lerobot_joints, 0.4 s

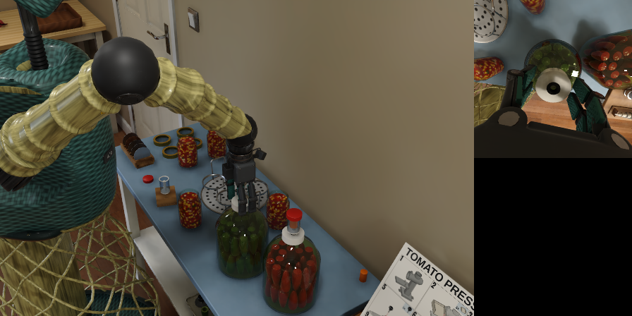R joints 132 17 44 120 -62 -49 -140, 588 -3 1002, 0 -1 -100, 58 -82 1, 69. Torso joints 674. Camera 837 -1118 1911, -19 81 -56, 98 22 -2
{"j1.pos": 132.1, "j2.pos": 17.0, "j3.pos": 43.9, "j4.pos": 120.4, "j5.pos": -62.1, "j6.pos": -48.6, "j7.pos": -139.6, "grip.pos": 61, "t1.pos": 674.5}

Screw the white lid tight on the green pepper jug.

{"j1.pos": 129.1, "j2.pos": 19.9, "j3.pos": 47.3, "j4.pos": 120.3, "j5.pos": -65.5, "j6.pos": -52.0, "j7.pos": -163.5, "grip.pos": 61, "t1.pos": 674.5}
